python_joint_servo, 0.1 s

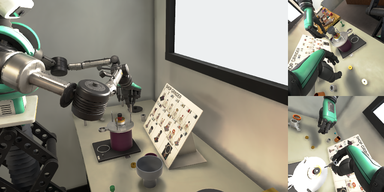R joints 65 36 -76 103 55 -57 23, 479 2 231, 0 1 -100, 71 71 1, 9, tips 15 35 124, 24 59 125, 6 58 125, -10 43 56, -22 42 51. L joints 41 41 -37 80 87 -84 -71, 483 209 193, -1 0 -100, 0 100 0, 30, tips 16 -24 124, 24 -69 125, 6 -69 125, -10 -40 66, -21 -39 60. Torso joints 369. Base. Camera 172 -972 651, 34 87 -35, 93 -37 -2
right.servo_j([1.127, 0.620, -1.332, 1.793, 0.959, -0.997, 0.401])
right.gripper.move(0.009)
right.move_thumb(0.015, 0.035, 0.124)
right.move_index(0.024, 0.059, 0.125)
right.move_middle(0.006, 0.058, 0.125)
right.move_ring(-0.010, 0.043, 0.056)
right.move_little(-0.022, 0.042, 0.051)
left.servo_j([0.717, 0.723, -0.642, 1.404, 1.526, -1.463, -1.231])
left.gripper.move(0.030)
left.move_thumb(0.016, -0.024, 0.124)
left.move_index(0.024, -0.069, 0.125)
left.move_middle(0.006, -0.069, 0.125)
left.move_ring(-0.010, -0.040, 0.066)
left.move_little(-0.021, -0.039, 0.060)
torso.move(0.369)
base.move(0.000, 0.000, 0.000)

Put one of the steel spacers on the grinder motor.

right.servo_j([1.137, 0.621, -1.359, 1.785, 0.956, -0.976, 0.411])
right.gripper.move(0.000)
right.move_thumb(0.016, 0.045, 0.121)
right.move_index(0.022, 0.052, 0.123)
right.move_middle(0.006, 0.053, 0.123)
right.move_ring(-0.011, 0.043, 0.056)
right.move_little(-0.021, 0.041, 0.051)
left.move_thumb(0.015, -0.024, 0.124)
left.move_index(0.023, -0.069, 0.125)
left.move_little(-0.021, -0.040, 0.059)
